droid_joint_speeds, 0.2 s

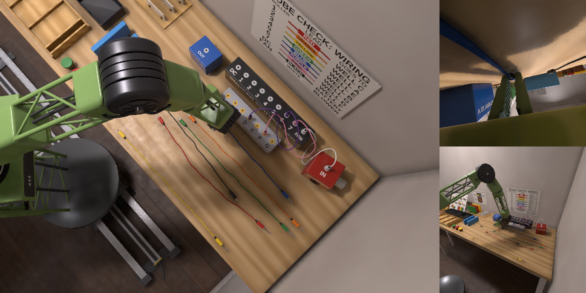R joints -4 59 105 53 64 16, 738 217 7, -45 69 -57, -84 -54 0, 11. Torso joints 740. Camera 826 -223 1188, -1 17 -99, 99 -14 -3

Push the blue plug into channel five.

[0.00, -0.11, 0.02, -0.04, 0.06, 0.08, 1.00, 0.001]
